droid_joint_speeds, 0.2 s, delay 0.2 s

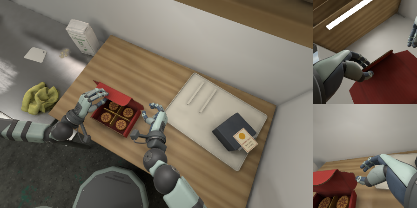R joints 133 65 52 131 32 34 18, 535 -182 947, 49 70 -52, 82 -57 1, 23, tips 12 21 104, 20 58 105, 5 57 105, -8 34 55. L joints 85 36 65 119 -59 39 -119, 544 -9 959, 75 -55 -38, -39 10 -92, 17, tips 13 -24 104, 20 -55 105, 5 -53 103, -8 -33 55. Torso joints 589. Base. Camera 362 -272 1522, 33 11 -94, 25 -97 -2

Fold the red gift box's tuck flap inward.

[0.00, 0.00, 0.00, 0.00, 0.00, 0.00, 0.01, 0.71, 0.000, 0.000, 0.000, 0.000, 0.000, 0.000, 0.000, 0.000, 0.000, 0.000, 0.000, 0.000, 0.46, 0.49, 0.17, 0.45, 1.03, 0.15, 1.02, 0.79, 0.000, 0.000, 0.000, 0.000, 0.000, 0.000, 0.001, -0.021, 0.012, 0.000, 0.000, 0.000, 0.000, 0.000, 0.000, 0.00]
